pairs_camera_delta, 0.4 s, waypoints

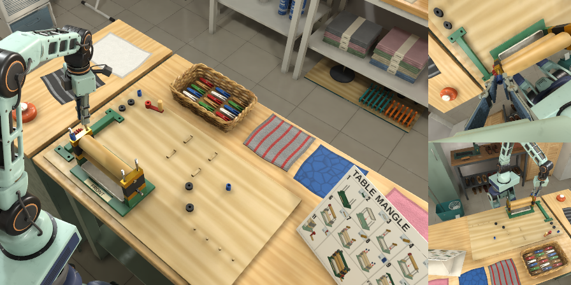R -414 -84 1346, -14 70 70, 57 64 -52, 16. Base. Camera 1253, 3 -61 -79

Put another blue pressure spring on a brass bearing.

position x=+2 y=+1 z=+1 rotation rx=-0.3 ry=-2.5 rz=+2.0 grip=-7 | base forward=+0 left=+0 turn_left=+0.0
